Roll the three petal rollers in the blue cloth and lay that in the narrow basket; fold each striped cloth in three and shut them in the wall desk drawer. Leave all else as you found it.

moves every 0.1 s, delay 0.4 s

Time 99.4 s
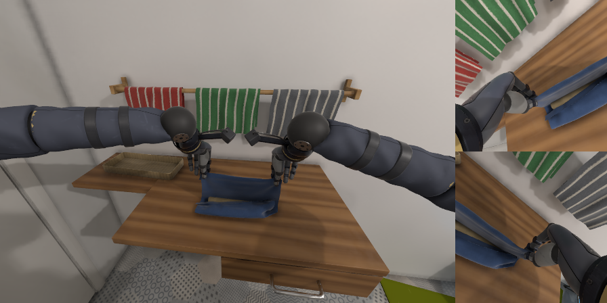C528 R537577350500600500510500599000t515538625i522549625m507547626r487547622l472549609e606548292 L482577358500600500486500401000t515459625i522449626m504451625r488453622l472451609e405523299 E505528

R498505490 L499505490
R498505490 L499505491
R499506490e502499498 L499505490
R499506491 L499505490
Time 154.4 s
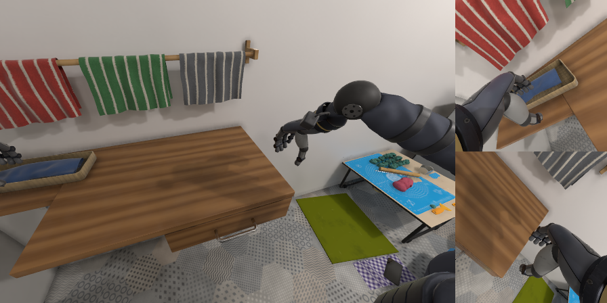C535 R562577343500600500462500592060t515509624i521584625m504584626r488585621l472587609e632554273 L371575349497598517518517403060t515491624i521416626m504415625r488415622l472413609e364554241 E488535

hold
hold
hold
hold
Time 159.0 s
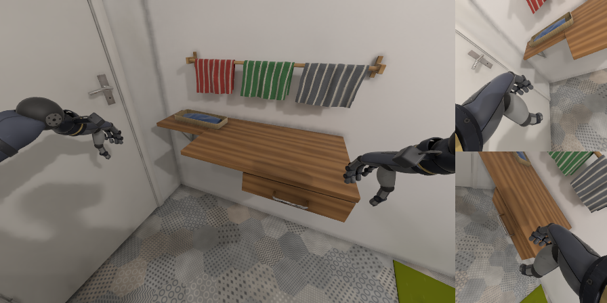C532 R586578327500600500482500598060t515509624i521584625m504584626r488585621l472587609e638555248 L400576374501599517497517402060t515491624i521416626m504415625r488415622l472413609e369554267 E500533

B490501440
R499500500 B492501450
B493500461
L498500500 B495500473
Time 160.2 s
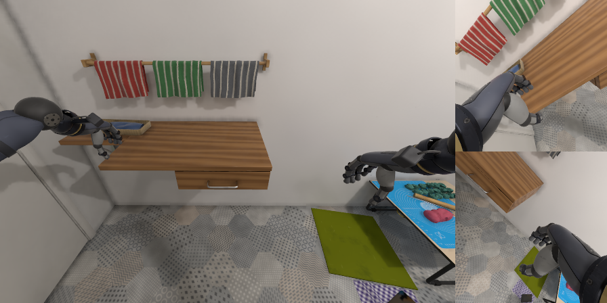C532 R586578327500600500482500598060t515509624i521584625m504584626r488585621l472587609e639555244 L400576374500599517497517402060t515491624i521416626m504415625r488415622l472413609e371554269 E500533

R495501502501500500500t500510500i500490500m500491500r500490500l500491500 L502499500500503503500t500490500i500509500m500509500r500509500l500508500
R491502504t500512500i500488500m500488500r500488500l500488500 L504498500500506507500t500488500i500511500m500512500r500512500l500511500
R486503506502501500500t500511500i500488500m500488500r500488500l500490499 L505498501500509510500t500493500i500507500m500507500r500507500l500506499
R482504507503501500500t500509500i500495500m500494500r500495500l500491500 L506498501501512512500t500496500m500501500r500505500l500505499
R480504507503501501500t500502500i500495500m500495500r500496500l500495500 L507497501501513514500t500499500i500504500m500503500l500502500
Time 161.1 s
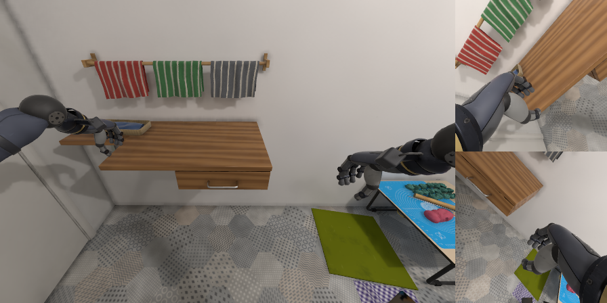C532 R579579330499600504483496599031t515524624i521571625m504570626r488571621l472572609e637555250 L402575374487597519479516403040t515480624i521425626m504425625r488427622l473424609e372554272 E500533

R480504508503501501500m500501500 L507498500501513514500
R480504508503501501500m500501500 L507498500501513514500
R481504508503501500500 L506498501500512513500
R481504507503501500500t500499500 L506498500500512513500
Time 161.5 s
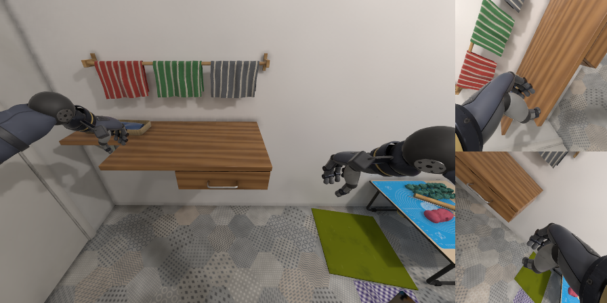C532 R571581333499600507485493599025t515527624i521568625m504567625r488568621l472570609e636555256 L404574375473594522461511409034t515478624i521429626m504428625r488428622l473426609e373553274 E500533

R480504507503501501500 L507498500500513514500
R480504508503501501500e491500518 L507498500500513514500
R480504508503501500500e491500519 L507499500501513514500
R480503508503501500500e489500519 L506499500501513513500e501495501
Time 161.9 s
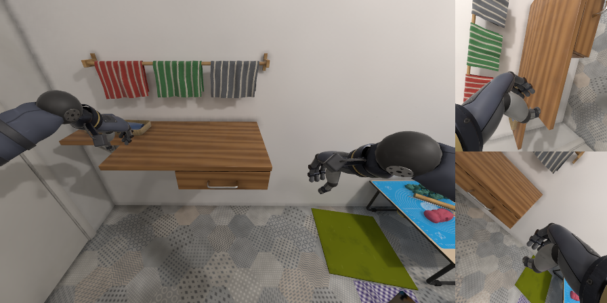C532 R563583337499599512486488598025t515527624i521567625m504567625r488568621l472570609e633556264 L406573375460586530443502418034t515478624i521429626m504429625r488428622l473426609e374552275 E500533

R480503508503501500500 L506499500500512513500
R481504508503501500500 L507499500500512513500
R481505508503500501500 L507500500500513514500
R480504508503501501500 L506499500501513514500
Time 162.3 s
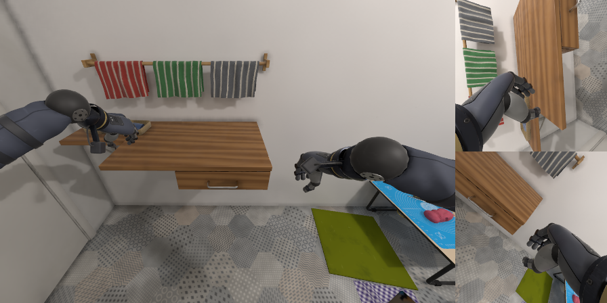C532 R554584340498599516488484598026t515526624i521567625m504567625r488568621l472570609e629556272 L409572376449577539429488430034t515478624i521429626m504429625r488428622l473426609e375551277 E500533

R480504507503501500500 L506499500501513513500
R480504507503501500500 L506499500500513513500
R480504508503501500500 L506500500500513514500
R481504508503501500500 L507500500500512514500
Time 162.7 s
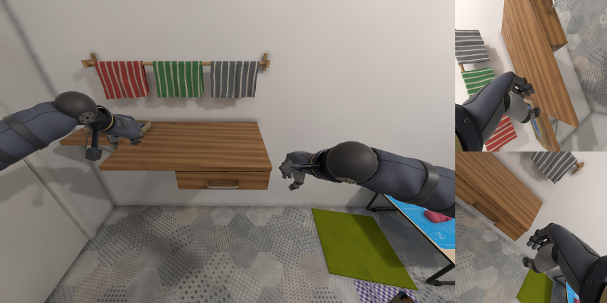C532 R545586344498598520489480597026t515526624i521567625m504567625r488568621l472570609e624558280 L411571376443565550421473445034t515478624i521429626m504429625r488428622l473426609e376550278 E500533

R481504508503501500500 L506500500500512513500
R480504508503501501500e485502515 L505499500500513513500
R480505508503501501500e484501514 L505499500500514513500e500496499
R481505508503501500500 L506500500499514513500
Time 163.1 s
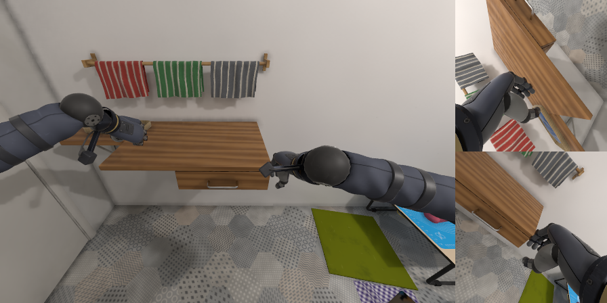C532 R537588348498597524491476597026t515526624i521567625m504567625r488568621l472570609e617559289 L414571377442553562419457460034t515478624i521429626m504429625r488428622l473426609e376549279 E500533

R481506507503501500500 L506500500499513513500
R482508507503501500500 L505501500499513512500
R482509508503501500500 L505500501499514512500
R482510508503501500500 L504500501499514512500
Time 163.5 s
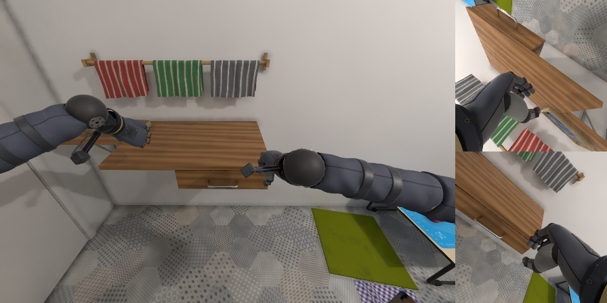C532 R528589351498596528492472596026t515526624i521567625m504567625r488568621l472570609e610560295 L416570377445542573423441476034t515478624i521429626m504429625r488428622l473426609e377548279 E500533

R482510507503501501500 L505500501498514512500
R483510508503501501500 L505500501498514512500
R483511508503501500500 L504499501498514512500
R483511508503501500500e481504509 L504499500497514512500
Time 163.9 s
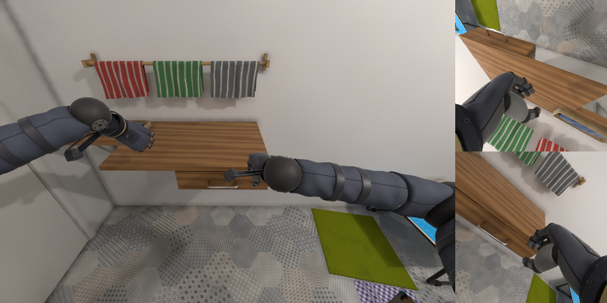C532 R519593355498594533494467594026t515526624i521567625m504567625r488568621l472570609e601564302 L419570378456532584434425494034t515478624i521429626m504429625r488428622l473426609e377548279 E500533

R482510507503501500500 L504500500497514511500
R483510507504501500500 L504500501497514511500
R483511507503502500500 L504500502497515512500
R483511508503502500500 L504500502497515512500
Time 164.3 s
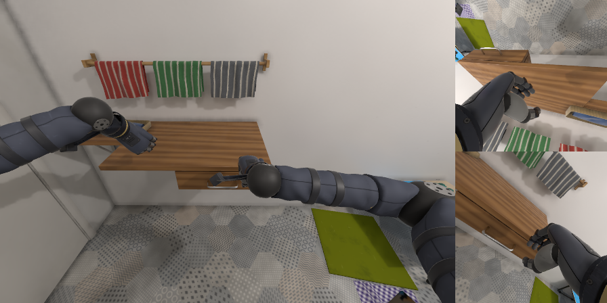C532 R512598359499593537495463593026t515526624i521567625m504567625r488568621l472570609e593567306 L422569379469528591449415509034t515478624i521429626m504429625r488428622l473426609e378547280 E500533

R483511508503501500500 L504500501497514511500
R483511508503501500500 L505499501497514511500
R483511507503501501500 L505499501497514512500e504492503
R485510507503501501500 L504499502497513511500
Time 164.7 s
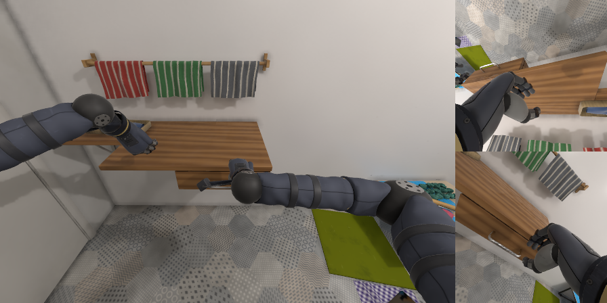C532 R504602362499591541498459591026t515526624i521567625m504567625r488568621l472570609e585570309 L424570380485528595468408522034t515478624i521429626m504429625r488428622l473426609e379546281 E500533

R487508506502501500500e485503503 L503499502497512509500
R489507505502501500500e487500503 L503500501498509507500
R492505503e490501502 L501499500499506505500
R496502501e497504500 L501499500499503503500
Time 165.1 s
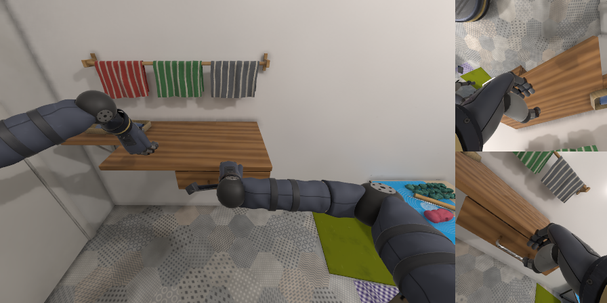C532 R497607366500589545499455589026t515526624i521567625m504567625r488568621l472570609e577574310 L427569380500531595490405531034t515478624i521429626m504429625r488428622l473426609e380543283 E500533

Re499501500
hold
hold
R499503501
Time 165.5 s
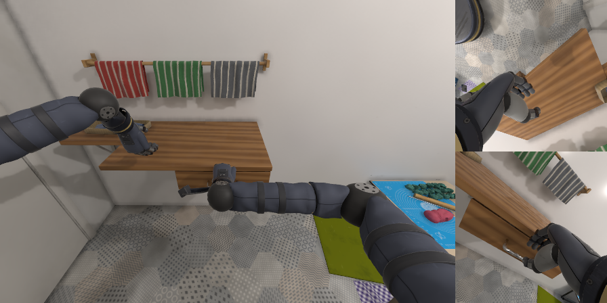C532 R493610368500588547500453588026t515526624i521567625m504567625r488568621l472570609e573574311 L428570380508534594502406534034t515478624i521429626m504429625r488428622l473426609e381543283 E500533

R499506503
R499508505
R499510506
R499511506
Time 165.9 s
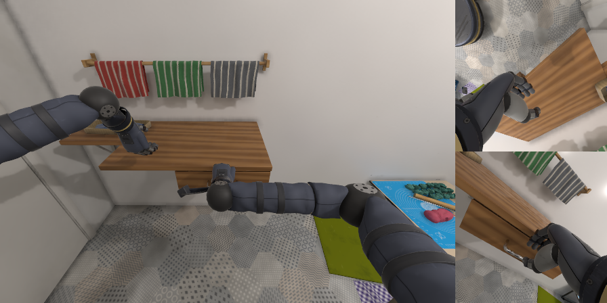C532 R493610368500588547500453588026t515526624i521567625m504567625r488568621l472570609e573574311 L428569381508535593503406534034t515478624i521429626m504429625r488428622l473426609e381542284 E500533

R499511505
R499512504
R499512503
R500511502
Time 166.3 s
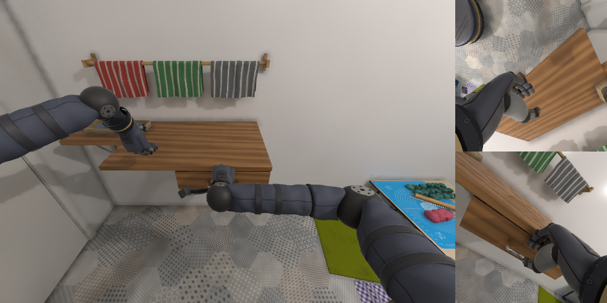C532 R492613370500588547500453588026t515526624i521567625m504567625r488568621l472570609e572576311 L428569381508534594503406534034t515478624i521429626m504429625r488428622l473426609e381542284 E500533

R501510502
R500508501
R500505501
hold
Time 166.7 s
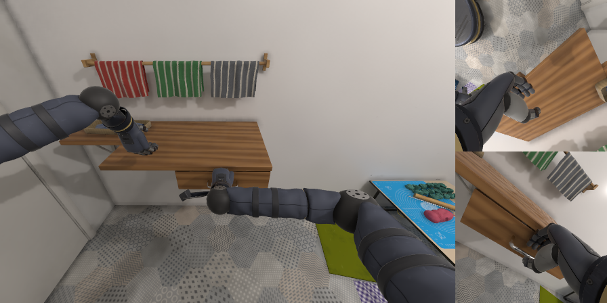C532 R492618372500588547500453588026t515526624i521567625m504567625r488568621l472570609e571579311 L428569381508534594503406534034t515478624i521429626m504429625r488428622l473426609e381542284 E500533

R500501500
hold
hold
Rt500504500i500496500m500496500r500497500l500496500
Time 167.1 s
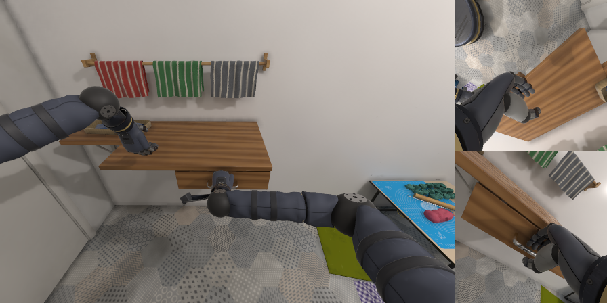C532 R492622373500588547500453588026t515526624i521567625m504567625r488568621l472570609e571581310 L428569381508534594503406534034t515478624i521429626m504429625r488428622l473426609e381542284 E500533

Rt500505500m500495500r500496500l500495500
Rt500505500i500495500m500495500r500496500l500495500
Rt500504500i500495500m500495500r500496500l500495500
Rt500504500i500495500m500495500r500496500l500495500
Rt500504500i500497500m500500499r500496500l501495500
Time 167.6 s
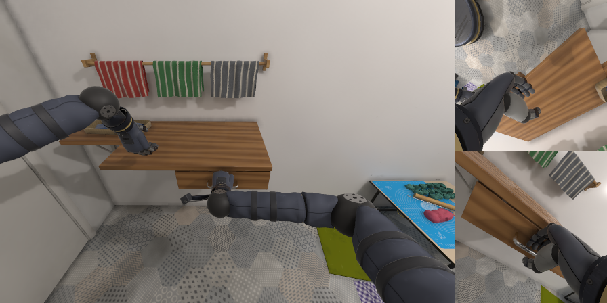C532 R492622373500588547500453588022t515528624i521565625m504565625r488566621l472568609e571581310 L428569381508534594503406534034t515478624i521429626m504429625r488428622l473426609e381542284 E500533

Rt500504500i500501500m500501500r500496500l501495500
Rt500504500i500501500m500501500r500501500l500495500
Rt500504500r500501500l500495500
Rt500505500l500495500
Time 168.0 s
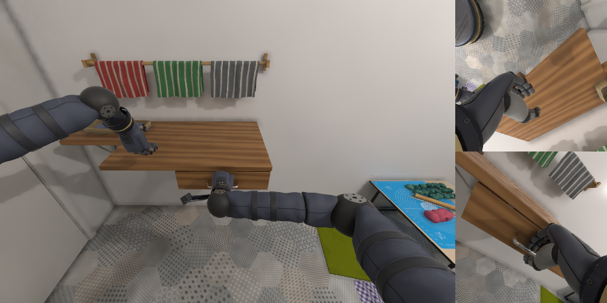C532 R492622373500588547500453588012t515534624i521560626m504560626r488561621l472562609e570581310 L428569381508534594503406534034t515478624i521429626m504429625r488428622l473426609e381542284 E500533

Rt499505500
Rt500505498i500495499m500497499r500499500l500502500
Rt501514494i499489497m500494498r500498499l500504500
Rt503524488i499485494m500492496r500496499
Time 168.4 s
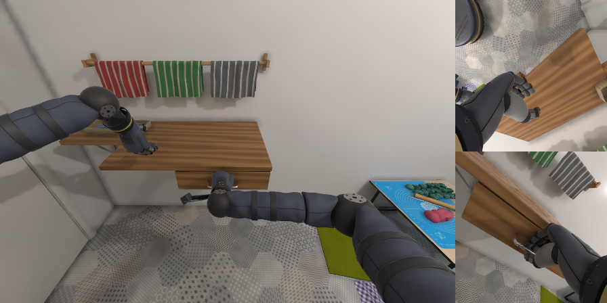C532 R492622373500588547500453588009t516538625i521562626m504562626r488561622l472555609e570581310 L428569381508534594503406534034t515478624i521429626m504429625r488428622l473426609e381542284 E500533

Rt503526487i499484493m501492496
Rt503526488i499485494m501492497r500496499
Rl500499500
hold
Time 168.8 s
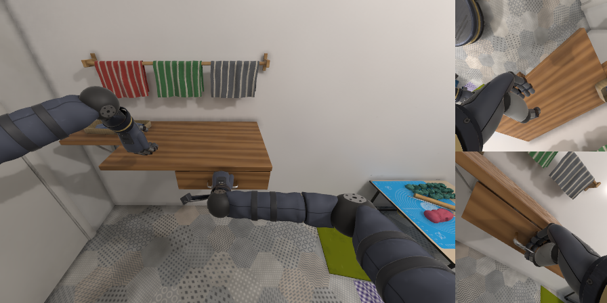C532 R492622373500588547500453588005t515540624i521560626m504561625r488561621l472556609e570581310 L428569381508534594503406534034t515478624i521429626m504429625r488428622l473426609e381542284 E500533

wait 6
R501498499
hold
hold
R501498495e501496501
R501498490
R501498484499500500500t503525488i500484494r501495498
R501498479
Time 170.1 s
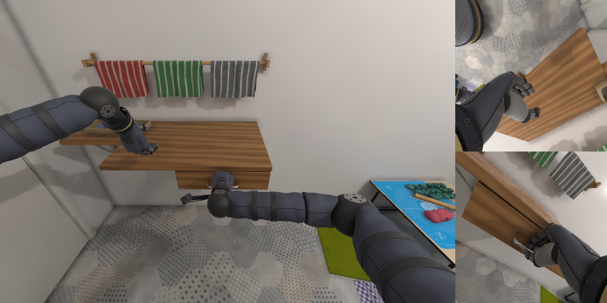C532 R492622372500588547500453588004t515541624i520560625m504560625r487561622l472556609e571581310 L428569380508535593503406534034t515478624i521429626m504429625r488428622l473426609e381542283 E500533

R501498478
R501498478499501500500
R501498479498501500500
R501498478e502499500
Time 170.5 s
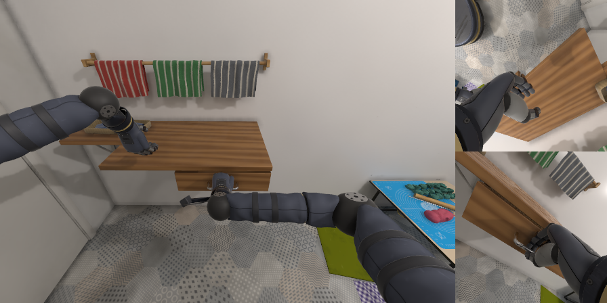C532 R492622368500589546499454589004t515541624i520560625m504561626r488561621l472556609e572581310 L428569380508535593503406534034t515478624i521429626m504429625r488428622l473426609e382542283 E500533

R501498478
R501498478499500500500
R501498478498500501500
R501498478498501501500
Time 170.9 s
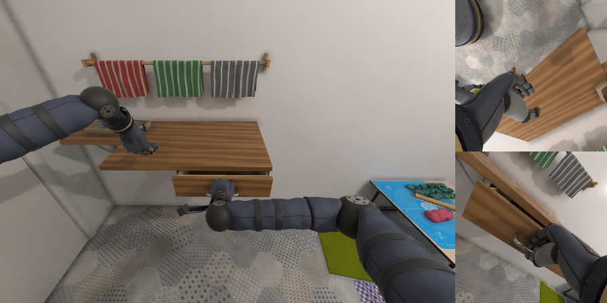C532 R492622360500590545500455590004t516541624i520560625m504561626r488561621l472556609e573582309 L428570380508535593503406534034t515478624i521429626m504429625r488428622l473426609e382542283 E500533

R501498478
R501498479499501500500e498501500
R501499478498500500500e498500500
R501499478
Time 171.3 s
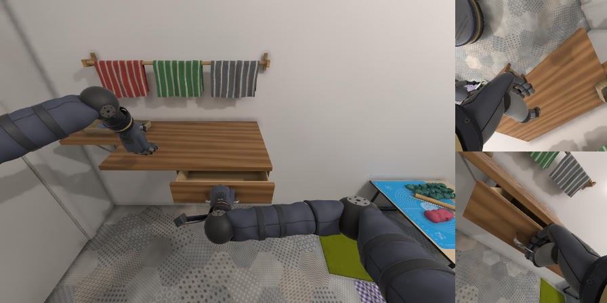C532 R492622351500590543500457590004t516541624i520560625m504560625r488560621l472556609e573583309 L428569380508535593503406534034t515478624i521429626m504429625r488428622l473426609e382542283 E500533

R501498478
R501498478499501500500
R501499478498501500500
R501499478
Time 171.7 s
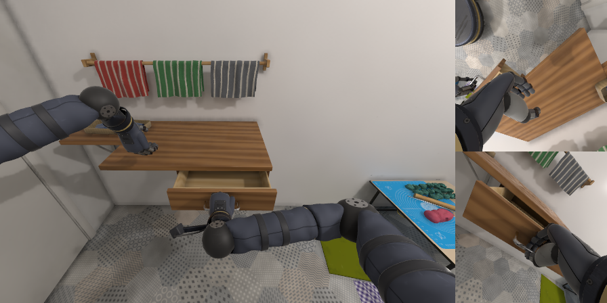C532 R492622343500591541500459591004t516541624i520560625m504560625r488560621l472556609e573584308 L428570380508535593503406534034t515478624i521429626m504429625r488428622l473426609e382542283 E500533

R501499478498500500500e495502500
R501499478
R501499480
R501499481499501500500
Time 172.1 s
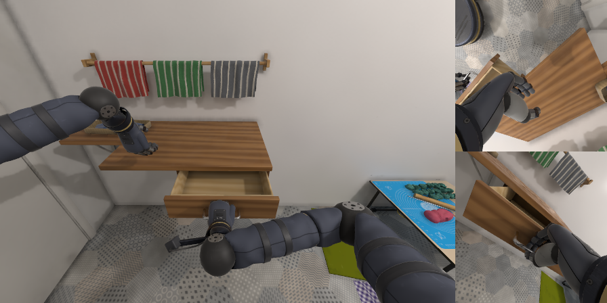C532 R492622335500592540500460592004t516541624i520560625m504560625r488561621l472556609e572586308 L428570380508535593503406534034t515478624i521429626m504429625r488428622l473426609e382542283 E500533

R501499485498501500500
R501499489
R502499493
hold
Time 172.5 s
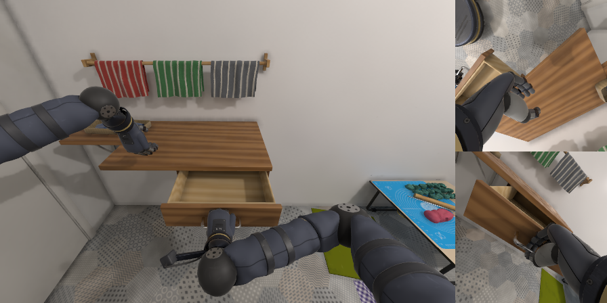C532 R492622327500592539500461592004t516541624i520560625m504560625r488560621l472556609e570588308 L428570380508535593503406534034t515478624i521429626m504429625r488428622l473426609e382542283 E500533

hold
hold
R501499496
R501499493
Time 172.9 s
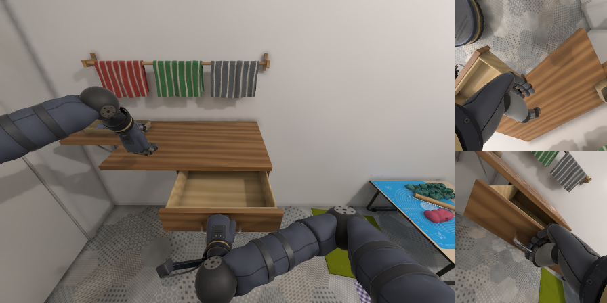C532 R492622323500593538500462593004t516541624i520560625m504560625r488560621l472556609e568589307 L428570380508535593503406534034t515478624i521429626m504429625r488428622l473426609e382542283 E500533

R501499490
R501499488e495497502
R499499487500500501500e491479510
R500499488e487464514
R501499489e486465512
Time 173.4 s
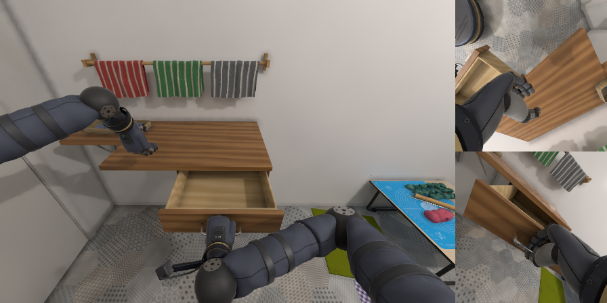C532 R492622322500593538500462593004t516541624i520560625m504560625r488560621l472556609e568589307 L428570380508535593503406534034t515478624i521429626m504429625r488428622l473426609e382542283 E500533

R501499488e486473508
R500499488e485477506
R501499488e484478504
R501499489e487479504
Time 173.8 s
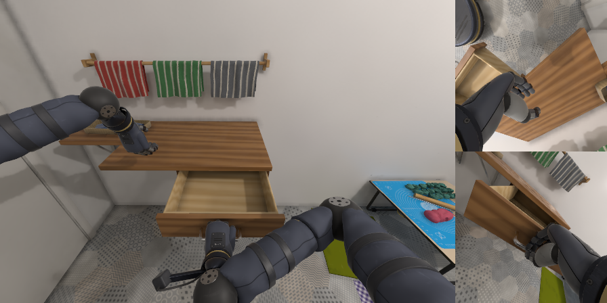C532 R491622318499592538500462592004t515541624i520560625m504560625r488560621l472556609e564582311 L428569380508535593503406534034t515478624i521429626m504429625r488428622l473426609e381542284 E500533

R501499490e487483502 L500500499
R501499492499501499500e489489501
R501499493e492492501
Re495496500
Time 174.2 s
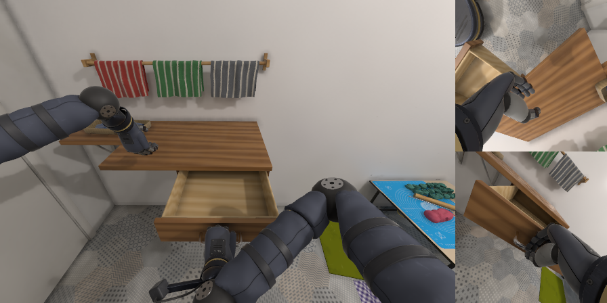C532 R491622314499592538500462592004t515541624i520560625m504560625r488560621l472556609e558571314 L428569380508535593503406534034t515478624i521429626m504429625r488428622l473426609e381542283 E500533

Rt503524489i500485494m500491496r500496499
hold
hold
Rt501513495i499492497m500496498r500498499
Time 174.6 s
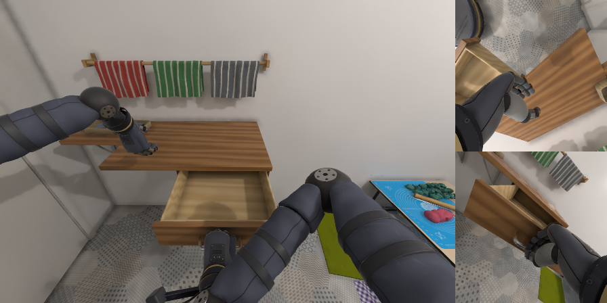C532 R492622311500593538500462593004t515541624i520560625m504560625r488560621l472556609e554565314 L428570380508535593503406534034t515478624i521429626m504429625r488428622l473426609e381542283 E500533

Rt499500500i499500500m501500500r501500500
Rt500499500i499502500m500502500r500502500l500502500
Rt500498500i500503500m500503500r500503500l500503500
Rt500497500i500503500m500503500r500504500l500505500
Rt500490500i500507500m500507500r500507500l499511500
Rt500489500r500505500l499511500
Ri500502500m500502500r500502500l501507500
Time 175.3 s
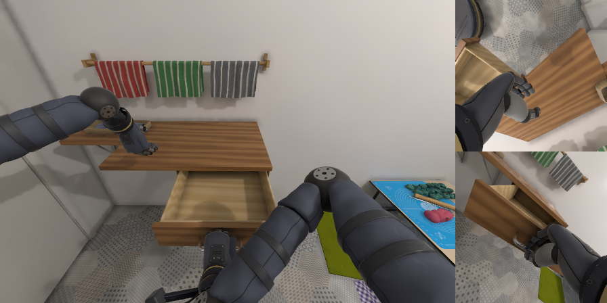C532 R492622311501593537500463593008t515539624i521562626m505562626r488562622l472556609e554565314 L428570380508534593503406534034t515478624i521429626m504429625r488428622l473426609e381542284 E500533

Rl501503500
Rm500498500r500499500
Rt500499500
hold
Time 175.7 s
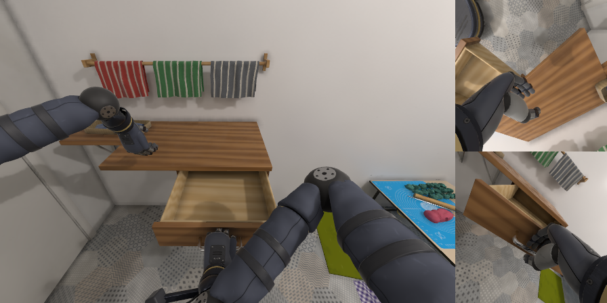C532 R492622311501593537500463593025t515529624i521569626m504569626r488569621l471569609e554565314 L428570380508534594503406534034t515478624i521429626m504429625r488428622l473426609e381542284 E500533

hold
hold
hold
R499500500
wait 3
R501492500
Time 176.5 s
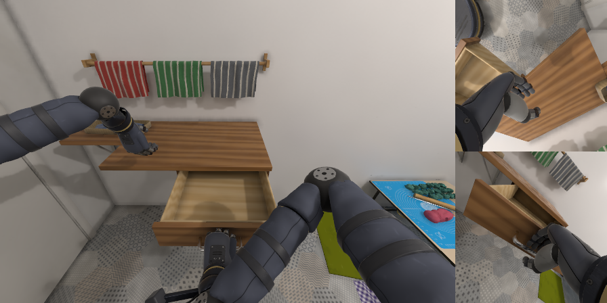C532 R492622311501593537500463593026t515527624i521568626m504567626r488568621l472570609e553565314 L428570380508534594503406534034t515478624i521429626m504429625r488428622l473426609e381542284 E500533

R501482499e501483502
R500471499e500471501 Le500500500
R500465500499499499500e502466500
R502464503498497496500e506455498
R504466507498495492500e507445494
